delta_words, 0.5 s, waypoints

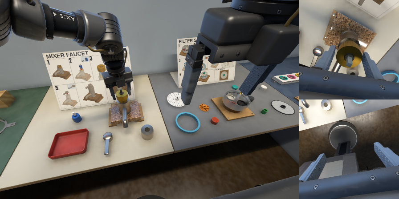R 122 148 166, 0 100 0, 98 0 20, 110. L -128 389 417, 0 100 0, 90 0 43, 61. Base. Camera 541, 0 71 70, 100 0 0

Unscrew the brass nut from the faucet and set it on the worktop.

R right 1 near 1 L right 1 cw 67 B500500500
